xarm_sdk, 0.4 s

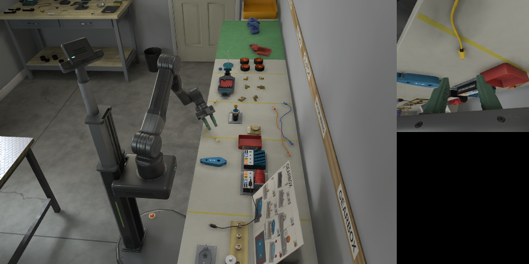R 347 398 88, 49 -51 -71, 72 70 0, 40. Base. Camera 526 -1192 1350, -13 77 -63, 99 13 -5
arm.set_servo_cartesian([347.1, 397.7, 87.9, 179.9, 44.9, 134.0])
arm.set_gripper_position(309)
base.move(0.0, 0.0, 0.0)

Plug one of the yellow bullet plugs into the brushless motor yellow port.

arm.set_servo_cartesian([350.4, 394.0, 80.3, 179.8, 44.8, 133.9])
arm.set_gripper_position(232)
